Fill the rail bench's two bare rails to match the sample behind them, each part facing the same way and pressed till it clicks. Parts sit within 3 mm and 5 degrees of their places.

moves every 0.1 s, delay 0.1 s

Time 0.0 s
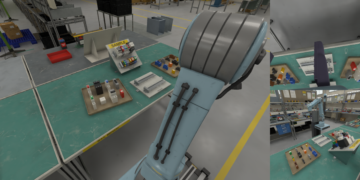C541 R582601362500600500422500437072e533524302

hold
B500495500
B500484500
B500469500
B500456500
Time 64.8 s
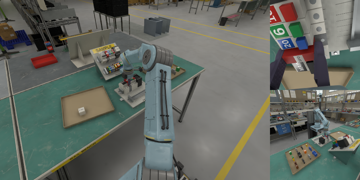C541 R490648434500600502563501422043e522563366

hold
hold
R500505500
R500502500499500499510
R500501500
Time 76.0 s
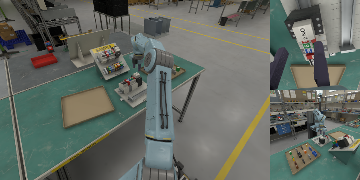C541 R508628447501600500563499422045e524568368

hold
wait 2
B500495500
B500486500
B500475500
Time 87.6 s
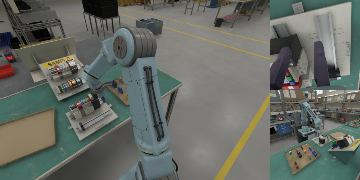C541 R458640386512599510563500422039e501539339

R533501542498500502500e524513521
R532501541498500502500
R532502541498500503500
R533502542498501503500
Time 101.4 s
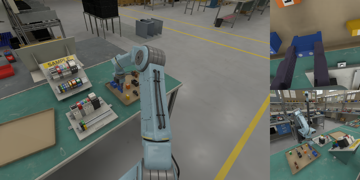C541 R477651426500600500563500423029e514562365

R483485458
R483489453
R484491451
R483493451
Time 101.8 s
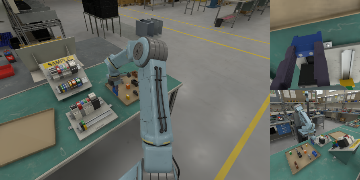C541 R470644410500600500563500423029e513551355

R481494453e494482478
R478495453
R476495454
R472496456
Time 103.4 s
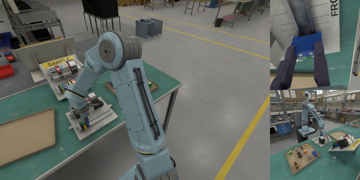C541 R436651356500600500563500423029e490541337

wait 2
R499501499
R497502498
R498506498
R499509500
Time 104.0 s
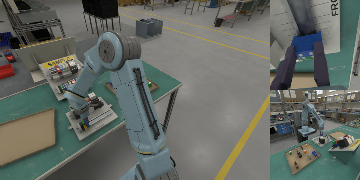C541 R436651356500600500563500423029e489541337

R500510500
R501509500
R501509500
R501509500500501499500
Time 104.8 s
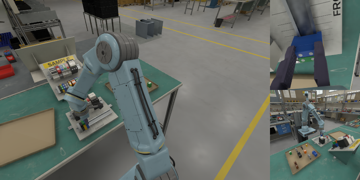C541 R435653356499600501563501423029e487542338

R501501500
hold
hold
hold
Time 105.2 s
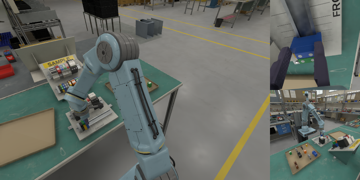C541 R436653356500600501563500423039e488542338

R501500499
R502499498
R502493498
R501485500
R502474505
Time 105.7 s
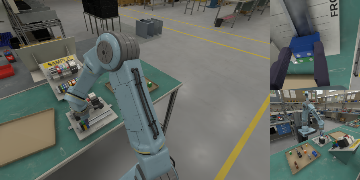C541 R436652355500600500563500423039e489541337

R505467512
R510468526
R515474538
R518483546
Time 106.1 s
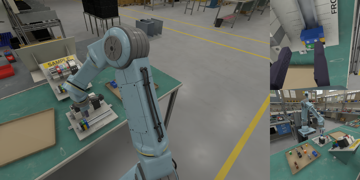C541 R438639361500600501563501423039e495537334

R519490548
R519496549e514512521
R520499549e513514523
R520501549
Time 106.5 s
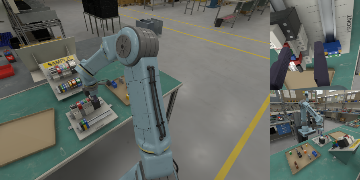C541 R447634382500600500563500423039e502540340

R520502550
R520503550
R521502550
R520502550500499500500
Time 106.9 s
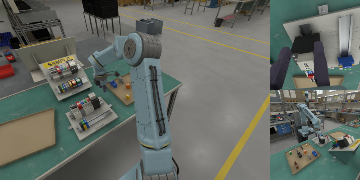C541 R456634403500600500563500422039e506547350

R520502549
R520503550
R519503549
R519505549
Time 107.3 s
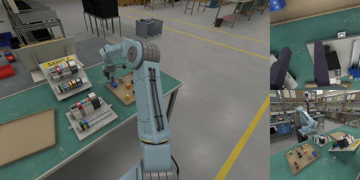C541 R465635425500600500564500423039e507558361

R519507548
R517510543
R514512538
R512516532
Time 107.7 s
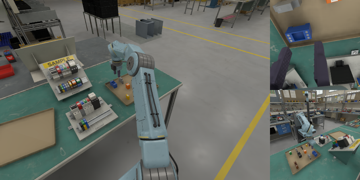C541 R473638445500600500564499423039e505574372

R509522525
R506523515
R502519507
R500510502
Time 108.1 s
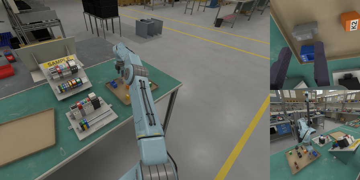C541 R477647456500600500564499423039e501592378

R500504500
hold
hold
hold
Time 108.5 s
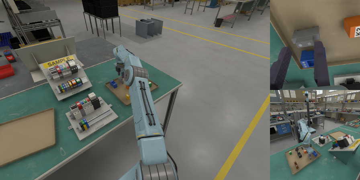C541 R477649456500600500564500423039e501593379

R500505500
R500510500500501500500
R500512500
R500511500
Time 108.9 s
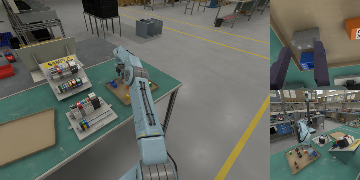C541 R477652456500600500563500423039e502593379

R499508500
R499505501500500500482
R499502501
hold
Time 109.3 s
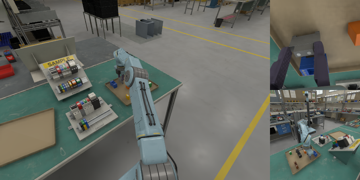C541 R477655457500600500563500422039e502595380

hold
hold
hold
hold
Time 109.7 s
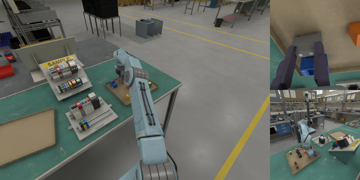C541 R477655457500600500563500422029e502595380

R500493501500500500490
R499485499
R497476491
R494471481
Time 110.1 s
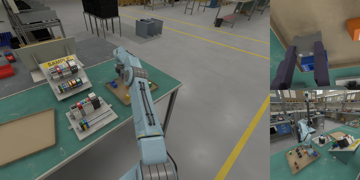C541 R477651456500600500563500422029e501594379

R491472471e514452483
R489478463e516451479
R488483457
R486486453
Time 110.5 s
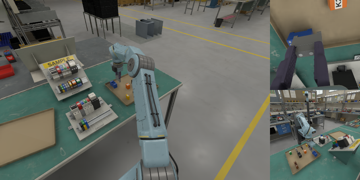C541 R472641443501600500563500422029e506575372

R485488450
R485491450
R485492449
R485493450
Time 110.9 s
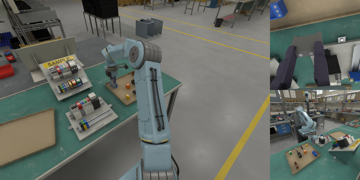C541 R466636421500600501563500422029e509557360

R484492448
R484493450
R483494448
R483495449e497480475
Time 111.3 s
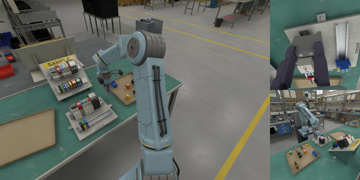C541 R459633399500600501563500422029e508545348

R483498449e496483477
R482503451
R480510452
R479516455
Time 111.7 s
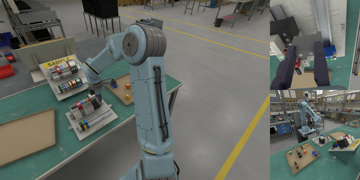C541 R451633377500600500563500423029e506537338

R480522461
R481526469
R484526480
R487523486
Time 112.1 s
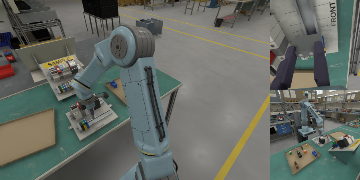C541 R443643362501600500563500423029e498537335

R491518491
R494513495
R497507498
hold
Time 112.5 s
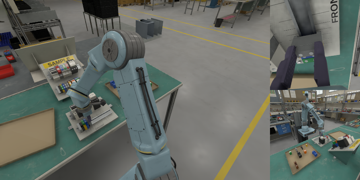C541 R439650358500600500563500423029e492541338

R500500500
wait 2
R499500499
R498501499
R498505499
R499508500
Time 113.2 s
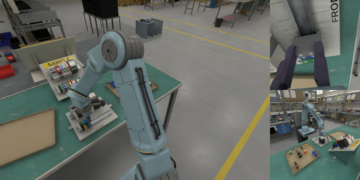C541 R438651358500600500563500423029e491541338

R500509500
R501509500500500499500
R501509500
hold
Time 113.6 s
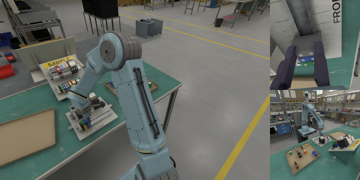C541 R438653358500600501563500423029e489542339

R501509500500500499500
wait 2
R501507500
R501503500499500499510
R501501500
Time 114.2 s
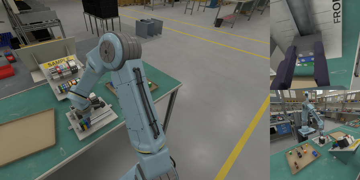C541 R438653358500600501563501423029e489542339

R500500500500500499500
hold
hold
R501500500
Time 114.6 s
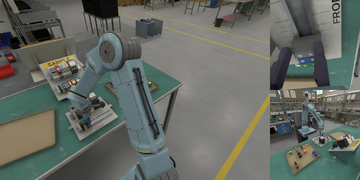C541 R438653358501600501563500423039e489542339

R502500498
R502495498
R501488499
R506482506
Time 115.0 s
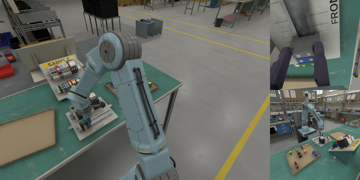C541 R439652357501600501563500423039e490541338

R515479515
R526482525
R535487533
R539492537
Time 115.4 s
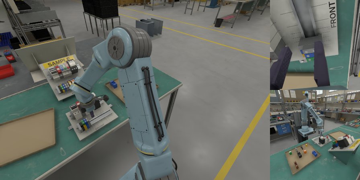C541 R445644363501600501563500423039e498538336

R541495538
R540498538
R540499538e526506512
R541499539500499500500
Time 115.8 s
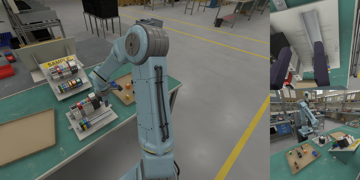C541 R462642379501600500563500422039e509538339

R540500538
R540500539
R541500538
R541499538
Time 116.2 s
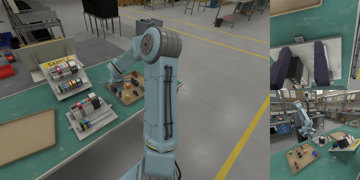C541 R480641396501600500564500423039e520542344

R540500538
R540500538
R540501538500500500500
R540503538
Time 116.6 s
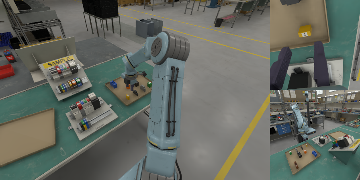C541 R497641412501600500564500423039e528547350

R539505537
R535509533
R528514527
R517516516
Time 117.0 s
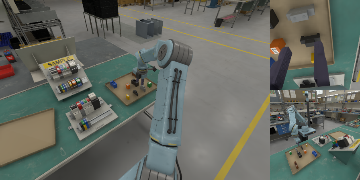C541 R514643428500600500564500423039e535557358

R507515507
R502510502
R500504500
hold
